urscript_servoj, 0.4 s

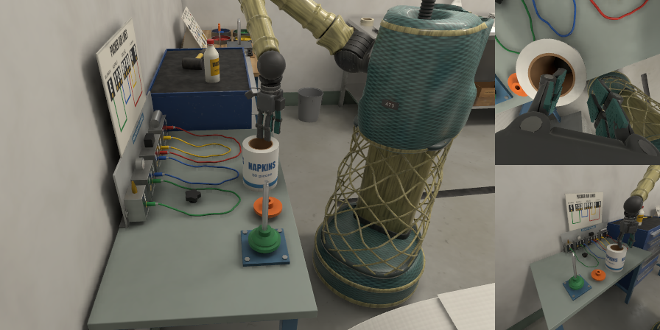R joints 149 47 26 129 -67 -60 -41, 561 -272 986, 0 -1 -100, -100 -9 0, 50. Torso joints 605. Base. Camera 1439 369 1577, -64 -53 -56, -64 77 0
servoj([2.5986, 0.8204, 0.4613, 2.2507, -1.1715, -1.0392, -0.7140])
rq_move(140)
set_torso([0.605])
set_base([0.000, 0.000, 0.0000])

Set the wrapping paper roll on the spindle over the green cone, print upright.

servoj([2.5254, 0.8083, 0.4405, 2.2587, -1.2510, -0.9704, -0.6698])
